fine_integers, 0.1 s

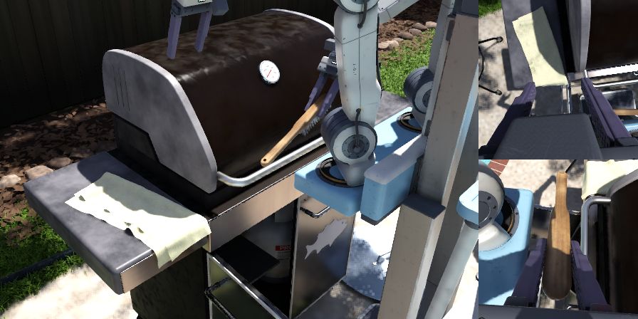R 428 119 1141, 0 62 -79, 100 0 0, 30. L 556 423 1345, 37 -1 -93, -5 -100 -1, 61. Camera -244 1031 1673, 62 -59 -52, -69 -72 0
42789,11855,114056,-18391,-18345,-6361,2964,55610,42321,134480,30808,-851,5846,6057

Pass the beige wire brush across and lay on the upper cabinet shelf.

41406,13435,113723,-18742,-18704,-5910,1958,55403,46280,135836,30914,1943,6716,6057
